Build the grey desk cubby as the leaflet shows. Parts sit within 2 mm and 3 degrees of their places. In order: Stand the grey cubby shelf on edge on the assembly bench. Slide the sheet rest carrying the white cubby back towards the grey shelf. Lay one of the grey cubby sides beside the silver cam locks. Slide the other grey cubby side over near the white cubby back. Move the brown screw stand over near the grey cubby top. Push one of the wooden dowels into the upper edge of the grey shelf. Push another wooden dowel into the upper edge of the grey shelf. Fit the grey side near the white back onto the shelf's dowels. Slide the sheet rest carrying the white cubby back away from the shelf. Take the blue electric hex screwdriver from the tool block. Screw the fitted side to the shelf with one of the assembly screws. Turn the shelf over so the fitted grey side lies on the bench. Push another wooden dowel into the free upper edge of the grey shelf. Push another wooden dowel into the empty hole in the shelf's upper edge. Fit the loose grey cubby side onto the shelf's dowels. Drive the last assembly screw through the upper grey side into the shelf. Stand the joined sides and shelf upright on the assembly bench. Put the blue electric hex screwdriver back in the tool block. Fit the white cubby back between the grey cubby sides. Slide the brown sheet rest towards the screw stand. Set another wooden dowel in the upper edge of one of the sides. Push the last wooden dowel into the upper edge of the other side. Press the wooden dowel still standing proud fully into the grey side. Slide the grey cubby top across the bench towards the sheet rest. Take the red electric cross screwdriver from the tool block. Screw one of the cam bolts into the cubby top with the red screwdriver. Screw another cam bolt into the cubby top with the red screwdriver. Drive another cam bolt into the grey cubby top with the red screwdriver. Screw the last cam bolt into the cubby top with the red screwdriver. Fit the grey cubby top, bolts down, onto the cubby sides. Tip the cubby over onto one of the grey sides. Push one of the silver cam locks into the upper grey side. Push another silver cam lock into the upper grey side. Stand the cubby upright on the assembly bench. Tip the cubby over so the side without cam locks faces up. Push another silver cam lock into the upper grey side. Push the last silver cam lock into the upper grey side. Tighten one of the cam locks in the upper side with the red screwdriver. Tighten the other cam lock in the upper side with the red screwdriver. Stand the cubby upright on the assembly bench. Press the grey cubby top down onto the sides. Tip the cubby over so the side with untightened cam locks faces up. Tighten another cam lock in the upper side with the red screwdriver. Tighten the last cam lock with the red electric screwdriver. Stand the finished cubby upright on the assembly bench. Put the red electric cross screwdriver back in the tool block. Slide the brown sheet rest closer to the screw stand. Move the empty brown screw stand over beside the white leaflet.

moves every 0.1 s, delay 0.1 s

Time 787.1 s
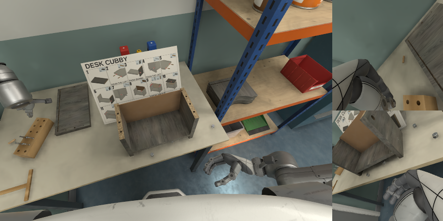C556 R545655279420529447463544581046t514520634i525582635m506582635r488583631e651566270 L347646341464591477554500416000t518456634i518442636m507452573r489455565e353541271 E495556

Lt493543501i499457499m500501506r500501505
Lt494537498i499463495m500500502r500501506
Lt496529495i501478495m500500502
Lt498515497m500500503
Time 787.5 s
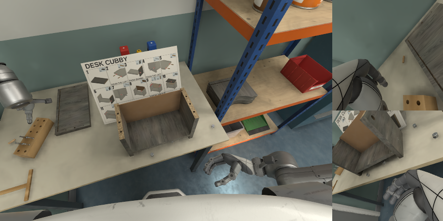C556 R545655279420529447463544581046t514520634i525582635m506582635r488583631e651566270 L347646341464591477554500416054t511496637i515397637m507453577r489456570e353541271 E495556

hold
Lt500501500i500503501
L493493497502499500500t500496501i500509502
L482485494504498499500t501493501i500512501
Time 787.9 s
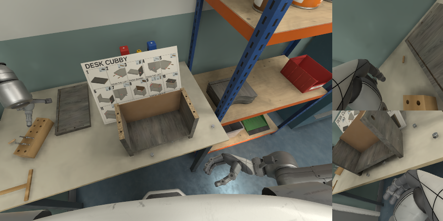C556 R545655279420529447463544581046t514520634i525582635m506582635r488583631e651566270 L347646341464591477554500416073t509510633i516388634m507453580r489457572e353541271 E495556

L471482490507498498500t501490500i500513500
L466486487508498496500i500511498
L465496484510499494500t501495499i500510495
L466507483511500493500t501497499i500510492
